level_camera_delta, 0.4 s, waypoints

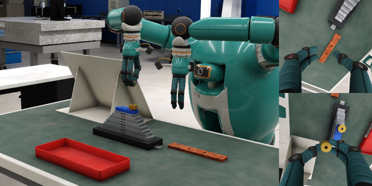R -24 292 1548, 1 100 1, -42 2 -91, 18, tips 0 -18 145, 12 17 146, -12 17 147. L 131 322 1353, -2 100 0, 22 1 98, 40, tips 0 29 145, 12 -28 146, -12 -28 147. Base. Camera 499, 0 21 98, 100 -1 0

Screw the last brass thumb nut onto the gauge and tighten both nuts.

R460551471499491501485t500503499i500497499m500498499 L503500497500495499501t500500500i500500500m500499500 B500500500
